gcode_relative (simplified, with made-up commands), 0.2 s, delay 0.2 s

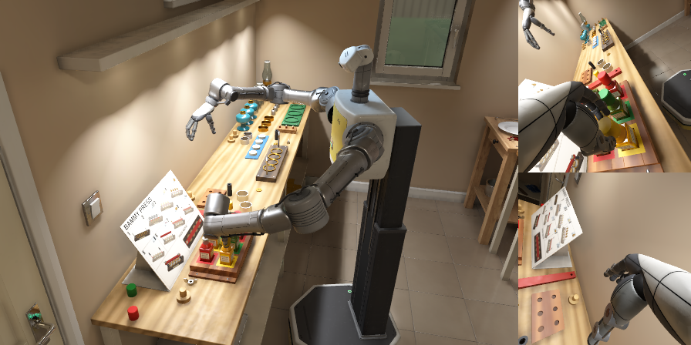R 682 -334 1163, 0 0 -100, 88 48 0, 104, tips 9 -10 133, 25 112 135, 6 113 135, -11 113 131. L 568 236 995, 0 0 -100, 1 100 0, 40, tips 14 -23 134, 25 -79 135, 7 -79 135, -11 -44 71. Base. Camera 506 1441 1915, -4 -88 -48, -100 5 0

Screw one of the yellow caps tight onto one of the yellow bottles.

T1 G91 G1 X-0.3 Y0.1 Z0.2
T2 G91 G1 X-0.3 Y0.1 Z0.2 A0.0 B0.0 C0.0 S30.4
T2 M100 (thumb) 1.1 -4.0 0.0
T2 M100 (index) 0.0 3.9 0.0
T2 M100 (middle) 0.5 4.3 0.0
